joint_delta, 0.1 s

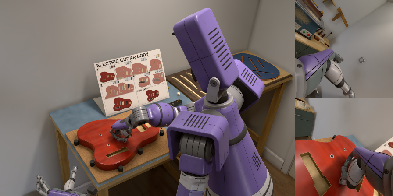R joints 49 20 -51 103 6 -85 56, 496 -49 53, 1 0 -100, 100 -7 1, 6, tips 16 32 106, 18 61 108, 6 45 63, -10 42 56. L joints 6 26 49 115 83 -51 55, 430 432 309, 72 -70 0, -69 -71 12, 96, tips 15 12 123, 21 -106 124, 4 -106 125, -13 -107 122. Torso joints 489. Base. Camera -164 978 1181, 37 -73 -58, -88 -48 5

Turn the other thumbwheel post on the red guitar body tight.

R503495500495500493501494t503508496i501491495m500500501r500501500 L500500500499500500500500 B500500500
